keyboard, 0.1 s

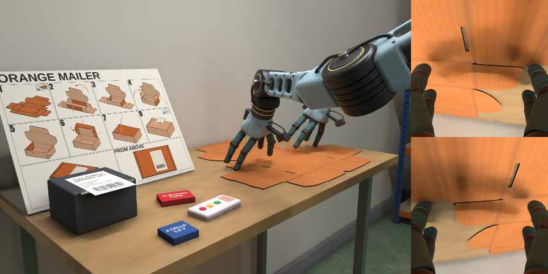R 310 246 1173, -39 90 18, -67 -14 -73, 112, tips 18 -66 131, 19 66 131, -19 66 131, -19 -66 131. L 119 247 990, -17 90 40, -76 14 -64, 112, tips 18 66 131, 19 -66 131, -19 -66 131, -19 66 131. Base. Camera 1057, 0 19 98, 100 1 0

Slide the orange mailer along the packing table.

R> d9 s8 L> d9 s8
